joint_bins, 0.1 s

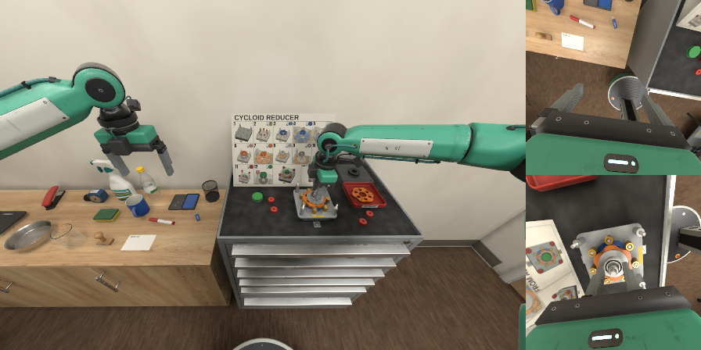R joints 107 42 -111 106 -80 77 -29, 569 -195 88, 0 1 -100, -100 0 0, 34. L joints 102 59 -80 112 104 -106 55, 510 306 236, 0 0 -100, 0 -100 0, 110. Torso joints 690. Base. Camera 141 0 530, 76 -1 -65, -1 -100 0

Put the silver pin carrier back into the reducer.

129 128 129 128 129 129 128 78 128 128 128 128 128 128 128 255 128 128 128 128
